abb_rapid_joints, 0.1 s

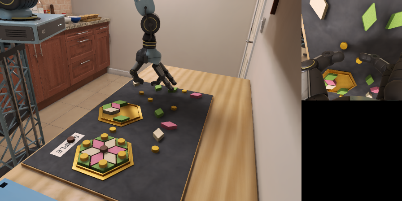R joints 10 44 2 116 -5 21 11, 633 -76 71, -1 0 -100, 97 -24 -1, 34, tips 0 -30 158, 30 125 157, 0 28 160, -30 121 161. Torso joints 671. Camera 610 -1037 478, 4 89 -46, 100 -2 5
MoveAbsJ [9.5,43.6,2.5,115.5,-4.9,21.3,10.6], vmax, fine, tool0;
g_MoveTo 34.4;
Set_thumb [0.0,-30.2,157.9];
Set_index [30.3,124.8,156.8];
Set_middle [0.0,27.5,160.5];
Set_ring [-30.3,120.5,160.7];
Set_torso [671.5];

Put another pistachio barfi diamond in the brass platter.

MoveAbsJ [2.0,45.3,-2.2,111.8,3.2,23.0,25.7], vmax, fine, tool0;
g_MoveTo 34.7;
Set_thumb [0.0,-30.9,157.9];
Set_index [30.3,125.0,157.2];
Set_middle [0.0,27.6,160.4];
Set_ring [-30.3,123.6,157.6];
